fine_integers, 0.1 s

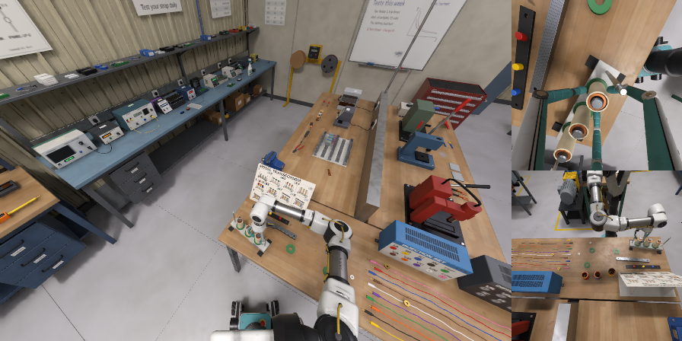R 475 -30 97, 0 0 -100, -76 64 0, 47, tips 0 -30 199, 26 15 199, -26 15 199. Base. Camera 58 -8 1136, 68 -1 -73, -2 -100 0
47488,-3007,9715,-13236,28473,11,4710,0,-2951,19924,2566,1538,19946,-2630,1528,19943,0,0,0

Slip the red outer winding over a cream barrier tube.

47500,-3011,10308,-13236,28470,12,5445,0,-3451,19924,2966,1738,19946,-2930,1728,19943,3,9,0
